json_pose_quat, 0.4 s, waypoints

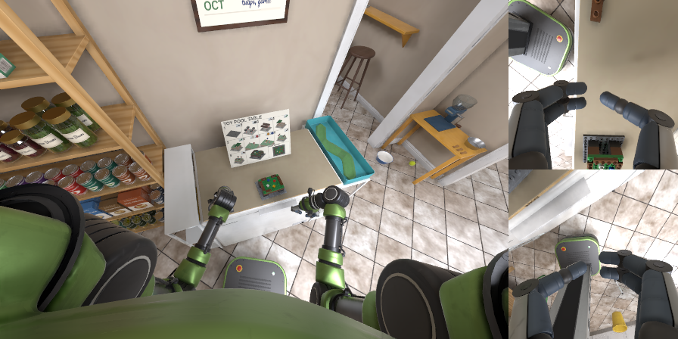R 401 -198 119, 0 0 -100, 0 -100 0, 15, tips 0 -17 129, 12 16 131, -12 16 131. L 418 190 75, 1 0 -100, 91 42 1, 17, tips 0 17 129, 12 -16 131, -12 -16 131. Base. Camera 101 9 947, 54 7 -84, 13 -99 0
{"right": {"position": [0.401, -0.198, 0.119], "rotation": [0.000, 1.000, 0.000, 0.000], "gripper": 0.015, "thumb": [0.000, -0.017, 0.129], "index": [0.012, 0.016, 0.131], "middle": [-0.012, 0.016, 0.131]}, "left": {"position": [0.418, 0.190, 0.075], "rotation": [0.006, 0.539, 0.843, 0.004], "gripper": 0.017, "thumb": [0.000, 0.017, 0.129], "index": [0.012, -0.016, 0.131], "middle": [-0.012, -0.016, 0.131]}, "base": [0.000, 0.000, 0.000]}

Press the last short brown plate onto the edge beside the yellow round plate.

{"right": {"gripper": 0.016, "index": [0.012, 0.015, 0.131]}, "left": {"position": [0.371, 0.276, 0.053], "rotation": [-0.001, 0.544, 0.839, 0.002], "gripper": 0.016, "index": [0.012, -0.016, 0.130], "middle": [-0.012, -0.016, 0.130]}}
